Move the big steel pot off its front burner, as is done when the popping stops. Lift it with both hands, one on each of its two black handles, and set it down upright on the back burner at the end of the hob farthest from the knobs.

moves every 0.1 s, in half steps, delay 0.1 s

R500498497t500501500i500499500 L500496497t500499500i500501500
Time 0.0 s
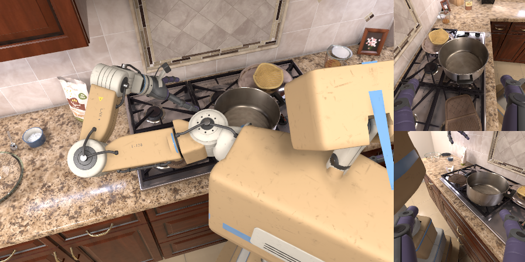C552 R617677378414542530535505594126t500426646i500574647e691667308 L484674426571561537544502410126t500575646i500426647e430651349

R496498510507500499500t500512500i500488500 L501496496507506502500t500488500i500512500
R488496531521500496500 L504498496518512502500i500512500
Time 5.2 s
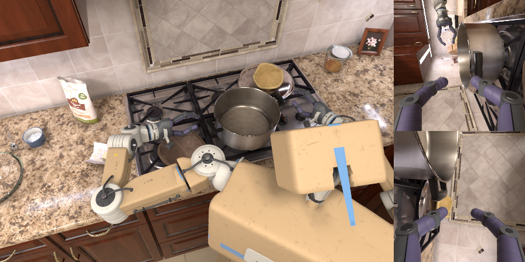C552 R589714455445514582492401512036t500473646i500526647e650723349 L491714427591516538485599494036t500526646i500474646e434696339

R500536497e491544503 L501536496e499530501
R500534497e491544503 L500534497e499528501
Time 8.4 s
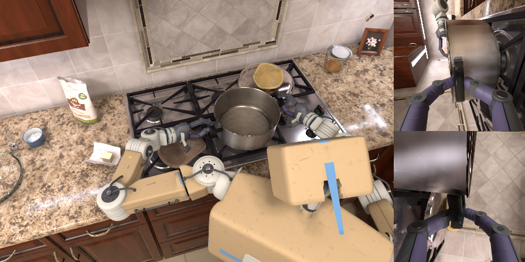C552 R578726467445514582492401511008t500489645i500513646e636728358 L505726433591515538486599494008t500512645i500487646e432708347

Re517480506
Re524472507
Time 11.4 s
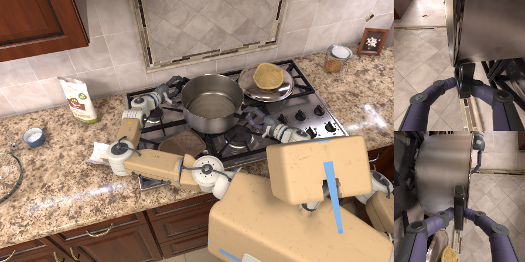C552 R542726449430513570491401510008t500488645i500512646e634721361 L475725495563515576490599489008t500514645i500489645e433703383

R501496496
Lt500468481i500538475
hold
R501498496t500518491i500475488
R503498494t500502499i500497499 L500494497
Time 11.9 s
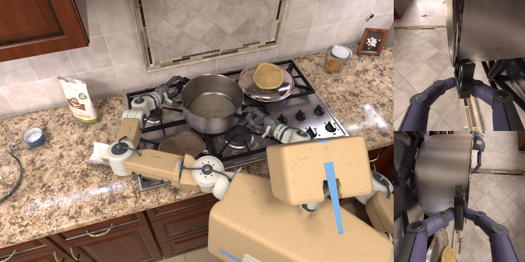C552 R542726449430513570491401509009t500488646i500513646e633721361 L475725495563515576490599489008t500514645i500489645e433703383

R504498493t500498500i500502500 L500490497
R504498493t500496500i500503500 L500488497
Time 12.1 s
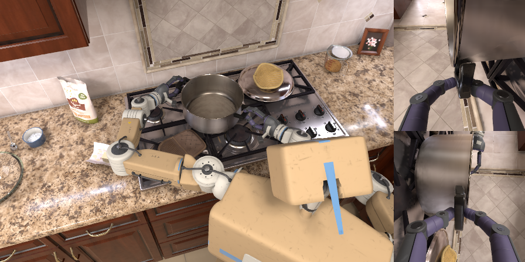C552 R542726448430513570491401509012t500486646i500515646e634721361 L475725495563515576490599489008t500514646i500489645e433703383

R507496490t500491500i500508500 L494486497
R510496485t500477500i500522500e513494499 L484490501499496501500
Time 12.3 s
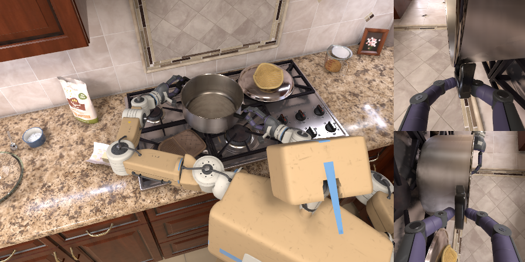C552 R543726448430514570490401510018t500483646i500517646e635721361 L474724495563515576490599489008t500514646i500489645e433703383

R519496476t500473500i500527500 L469492508499494501500e504506507
R532494466499500499500t500480500i500521500 L449492514500494500500e505506514
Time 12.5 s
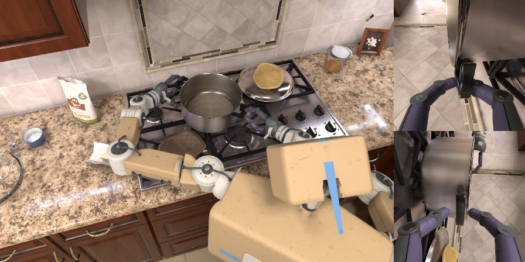C552 R545726446430514570490401510049t500466646i500532647e638721360 L471724496562516577490599488008t500514646i500489645e433704383

R543492455497498497500 L435494516499490499500
R552486447497498494500 L425494517500488500500
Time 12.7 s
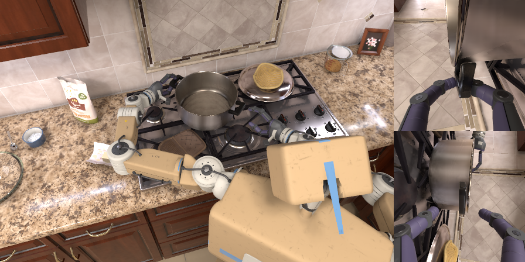C552 R549726441430515570489401511068t500457646i500541647e644722359 L464724499559516579491599487008t500514646i500489645e434704384

R556478443493500493500 L421492513500486500500t500468480i500537476
R556470443490500490500 L416494509500484500500
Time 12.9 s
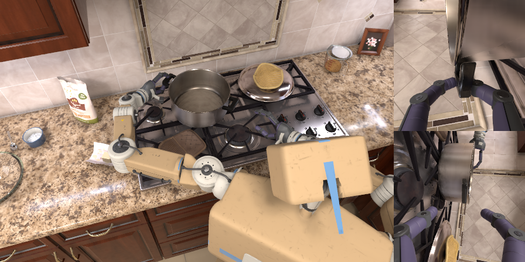C552 R555724435431519569487402513069t500457646i500542647e651721356 L455724501556515582491599487008t500514646i500489645e434703386

R552460447487498487500 L415494502500482500500
R542454454485498484500e535418505 L418494496500480500500
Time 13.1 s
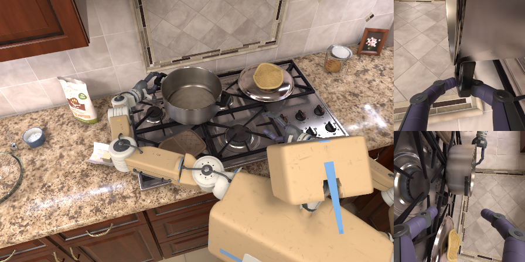C552 R561720430431525568482403517070t500457646i500543647e657716355 L445724501551515585492599487008t500514646i500489645e434703386

R533452462483500483500e521408510 L415494488500478500500
R524458473483500483500 L418494479500476500500
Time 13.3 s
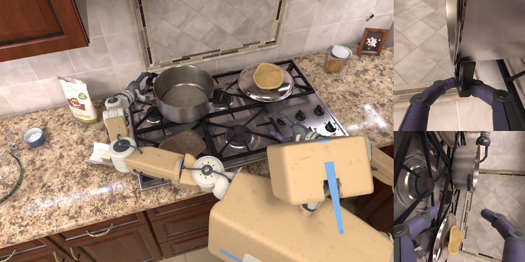C552 R565716426433533567476406523070t500457646i500543647e661707356 L436724501544515588493599486008t500514646i500489645e434703385

R516468482487500487500 L418494471499474501500
R507482490 L424494462499474501500
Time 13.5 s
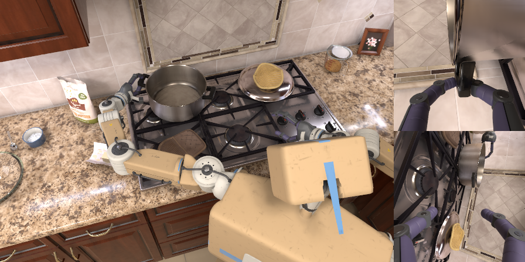C552 R567713424435539565472408527070t500457646i500543647e661700356 L427724498536516592494599486008t500514646i500489645e433704382

L431494455500472500500
L443494453500474500500
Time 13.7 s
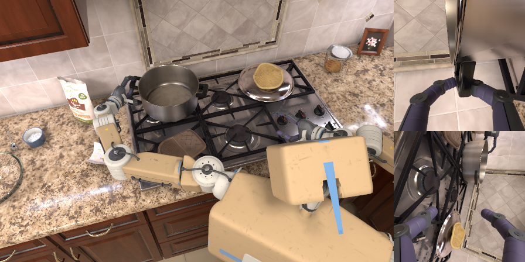C552 R567712424435540565471408528070t500457646i500543647e661699356 L418724494526516595496599485008t500514646i500489645e431704376

L451494453500476500500
L461494454500478500500
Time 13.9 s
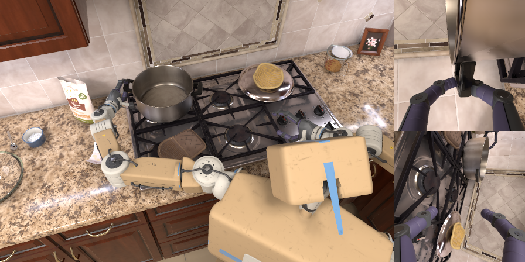C552 R567712424435540565471408528070t500457646i500543647e661699356 L412724489517516597497599485008t500514646i500489645e431705370

L474494461500484500500
L483494472500488500500
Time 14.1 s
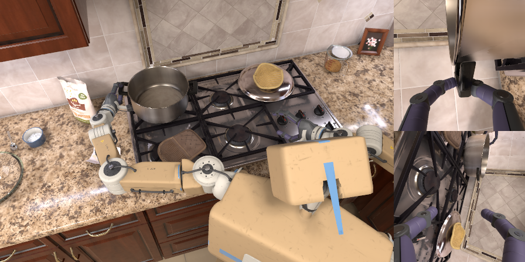C552 R567712424435540565471408528070t500457646i500543647e661699356 L409724485510516598498599484008t500514646i500489645e430705365

L490494481
L497494491500498500500
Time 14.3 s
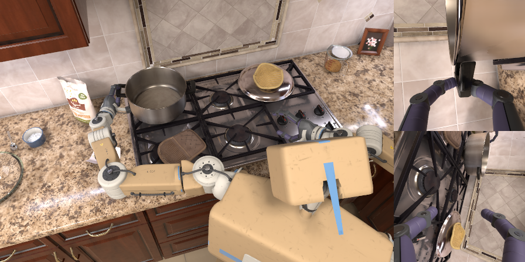C552 R567712424435540565471408528070t500457646i500543647e661699356 L408724483508516598498599485008t500514646i500489645e430706363

hold
Lt500467479i500536477
hold
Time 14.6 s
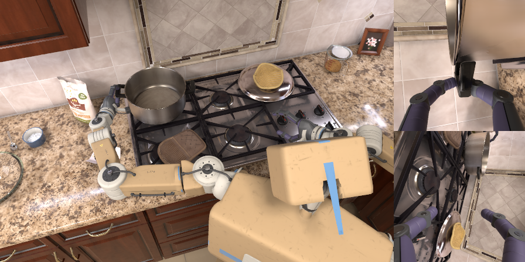C552 R567712424435540565471408528070t500457646i500543647e661699357 L408724483508516598498599485008t500514646i500489645e430706363

hold
R501496496 L500498494t500473485i500530483
L500502494t500489495i500513495
L502504493t500501500i500499500
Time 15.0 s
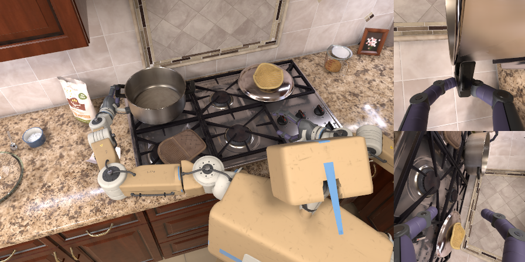C552 R567712424435540565471408528070t500457646i500543647e661699356 L407725483507516599498599485008t500514646i500489645e430706363

L502502490t500503500i500497500
L500502483t500504500i500495500
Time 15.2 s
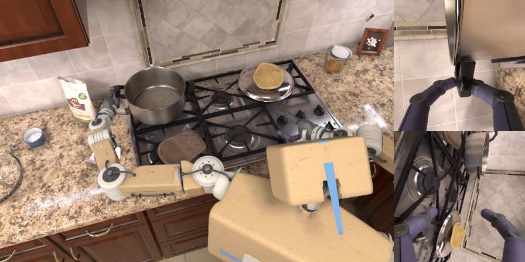C552 R567712424435540565471408528070t500457646i500543647e661699357 L407725482507515599498599485012t500516646i500488645e430706362

L497500475t500515500i500484501
L493494459497500500500t500526500i500468500
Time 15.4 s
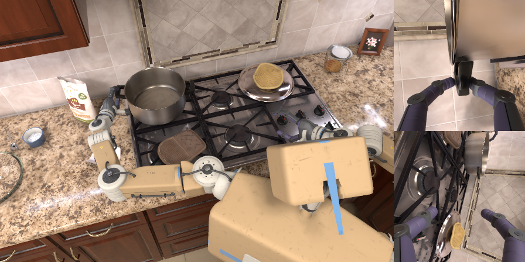C552 R567712424435540565471408528070t500457646i500543647e661699356 L407726480507516599498599485017t500518646i500484645e430706360

L491488445494500500500i500471500
L490476429489500500500i500483500
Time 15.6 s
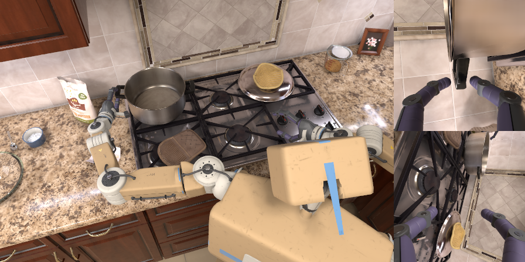C552 R567712424435540565471408528070t500457646i500543647e661699357 L406725475507517598498599483051t500535646i500467647e431705355

L491464422483502500500
L497454428477502503500
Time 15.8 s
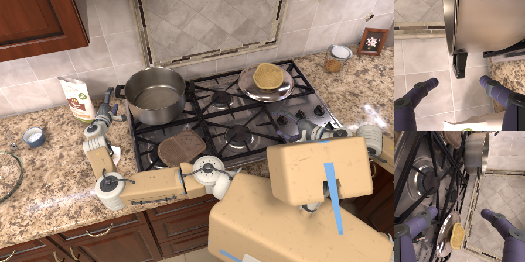C552 R567712424435540565471408528070t500457646i500543647e661699357 L405723468507522597499598478069t500542646i500457646e431699348

L502448439475500503500
L506452458476500501500
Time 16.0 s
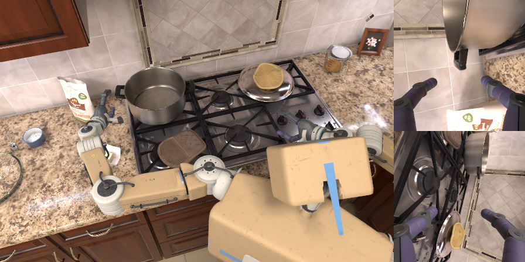C552 R567712424435540565471408528070t500457646i500543647e661699357 L405718460507531595497595469070t500543646i500456646e432691344

L506460472479502501500
L503476486
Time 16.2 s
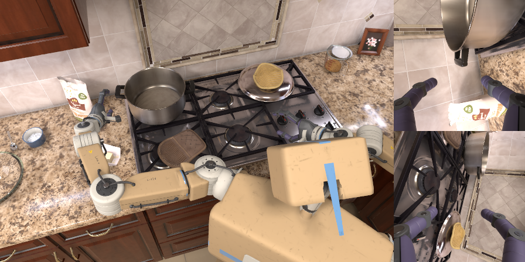C552 R567712424435540565471408528070t500457646i500543647e661699357 L405714456507539592497592461070t500543646i500457646e433684343

hold
L500494497500500500500
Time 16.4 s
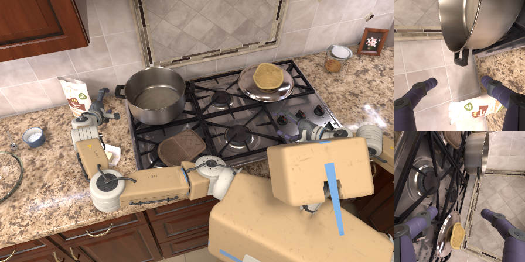C552 R567712424435540565471408528070t500457646i500543647e660699357 L405712455507542591497591458070t500543646i500457646e434682343

hold
hold
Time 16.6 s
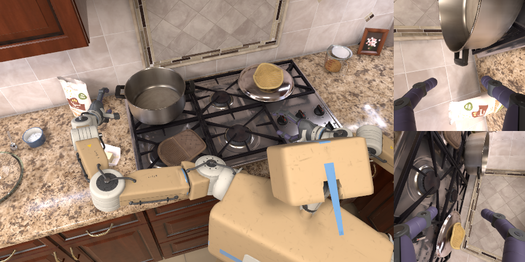C552 R567712424435540565471409528070t500457646i500543647e660699357 L405712455507542590497591458070t500543646i500457646e434682343

hold
hold
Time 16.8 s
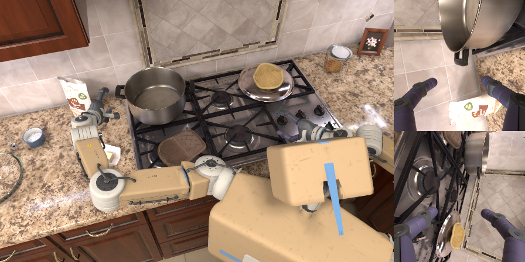C552 R567712424435540565471408528070t500457646i500543647e661699357 L405712455507542590497591458070t500543646i500457646e434682343

hold
hold
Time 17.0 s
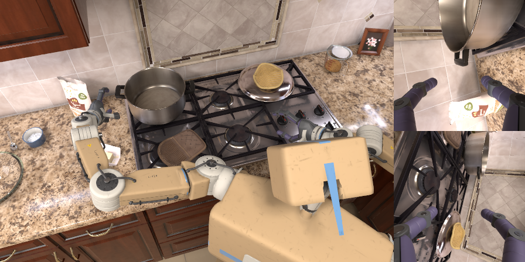C552 R567712424435540565471408528070t500457646i500543647e661699357 L405712455507542590497591458070t500543646i500457646e434682343

hold
hold
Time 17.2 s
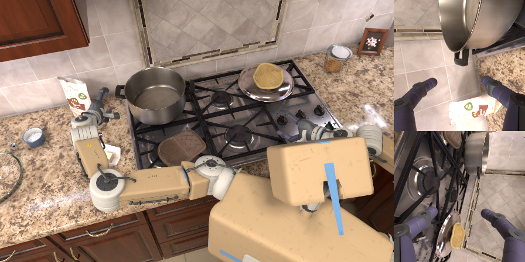C552 R567712424435540565471408528070t500457646i500543647e661699357 L405712455507542590497591458070t500543646i500457646e434682343

hold
hold
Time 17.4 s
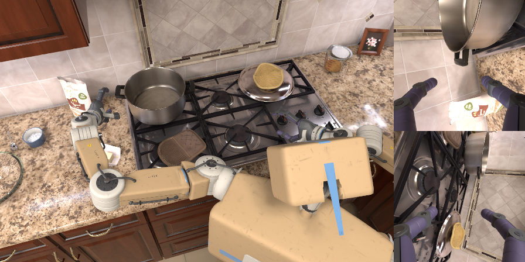C552 R567712424435540565471408528070t500457646i500543647e661699357 L405712455507542590497591458070t500543646i500457646e434682343

done
